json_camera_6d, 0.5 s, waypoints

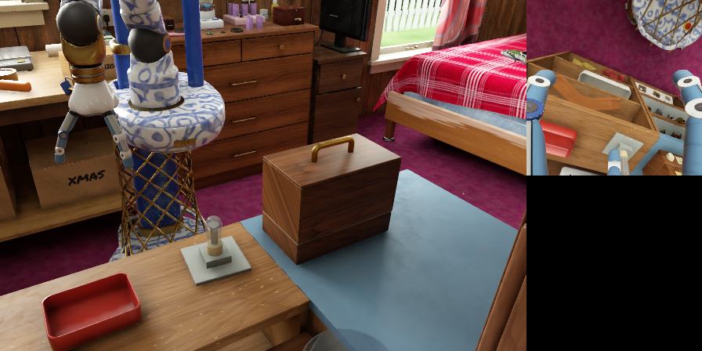R -330 -51 902, -1 88 48, 92 -18 35, 142, tips 0 -82 147, 71 41 147, -71 41 147. Base. Camera 563, 1 -88 -48
{"arm": {"position": [-0.330, -0.051, 0.902], "rotation": [-0.389, -0.450, 0.804, 0.921, -0.178, 0.346], "gripper": 0.142, "thumb": [0.000, -0.082, 0.147], "index": [0.071, 0.041, 0.147], "middle": [-0.071, 0.041, 0.147]}, "base": [0.000, 0.000, 0.000]}

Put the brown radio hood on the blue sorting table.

{"arm": {"position": [-0.330, -0.051, 0.902], "rotation": [-0.389, -0.450, 0.804, 0.921, -0.178, 0.346], "gripper": 0.142, "thumb": [0.000, -0.082, 0.147], "index": [0.071, 0.041, 0.147], "middle": [-0.071, 0.041, 0.147]}, "base": [0.017, 0.010, 0.000]}
